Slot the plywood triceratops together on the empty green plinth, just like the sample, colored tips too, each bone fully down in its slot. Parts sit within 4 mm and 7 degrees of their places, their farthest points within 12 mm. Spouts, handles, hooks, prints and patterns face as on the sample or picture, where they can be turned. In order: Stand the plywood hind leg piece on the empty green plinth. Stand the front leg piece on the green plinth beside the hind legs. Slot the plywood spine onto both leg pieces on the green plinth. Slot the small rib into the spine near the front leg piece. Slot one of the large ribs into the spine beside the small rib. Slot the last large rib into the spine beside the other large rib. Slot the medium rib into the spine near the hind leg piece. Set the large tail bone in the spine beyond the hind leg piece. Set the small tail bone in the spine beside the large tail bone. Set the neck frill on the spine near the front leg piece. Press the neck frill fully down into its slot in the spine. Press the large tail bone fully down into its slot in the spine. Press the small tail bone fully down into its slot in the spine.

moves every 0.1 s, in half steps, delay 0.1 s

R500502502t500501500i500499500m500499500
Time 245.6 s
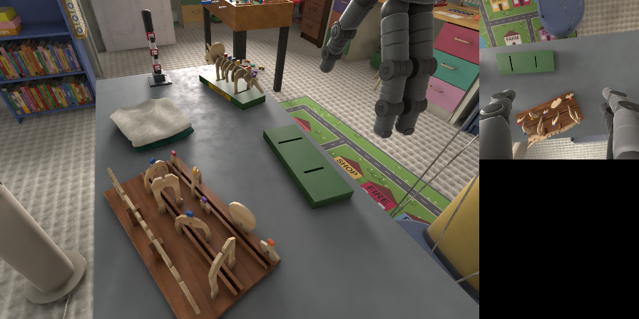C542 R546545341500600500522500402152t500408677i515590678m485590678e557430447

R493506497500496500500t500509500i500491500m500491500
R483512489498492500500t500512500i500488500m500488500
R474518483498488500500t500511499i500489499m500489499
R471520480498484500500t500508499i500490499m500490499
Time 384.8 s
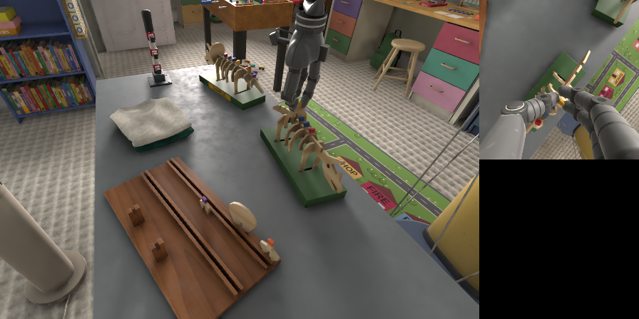C542 R539585400503599510557490582001t500489676i515507677m485517678e555455489

R500516500
R500518502
R500516502
R500512500
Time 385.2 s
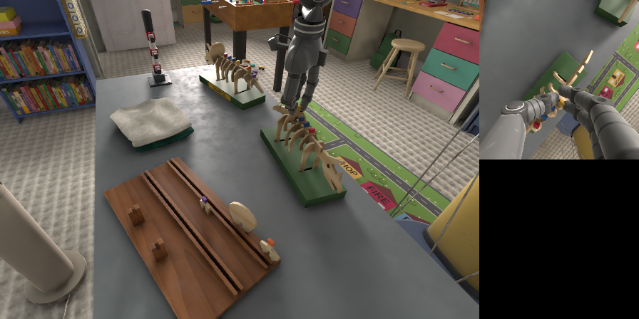C542 R539588401503599510556490583001t500489676i515507677m485517678e555457489

R500508500
hold
hold
Rm500496499
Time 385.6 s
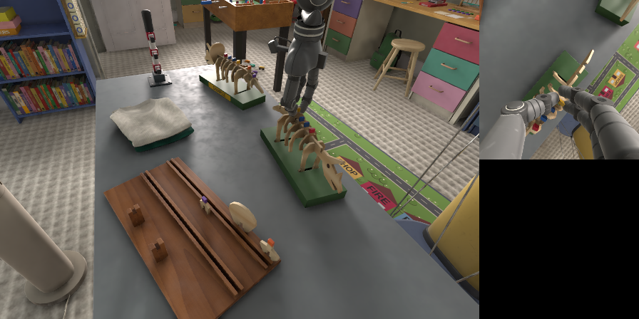C542 R539589401503599510556490583001t500489676i515507677m485517678e555458489

Ri500499500
Rt500503499m500495498
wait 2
R500504502500500498500
R500506502500498498500i500499500
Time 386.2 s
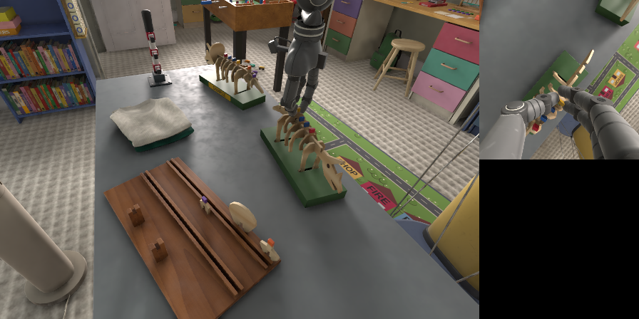C542 R539589401503599510555490583000t500489676i515507677m485517678e555458489

R501508504502498498500m500496499
R501510504502498498500t500502499i500501500m500497499
R500514502
R500516502
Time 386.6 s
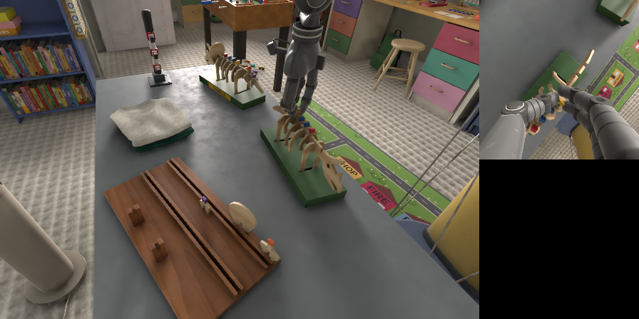C542 R539590401505599511554489583001t500488676i515506677m485516678e554459488

R500518502
R500518502t500503499m500497499
Rt500504499i500499500m500496499
hold
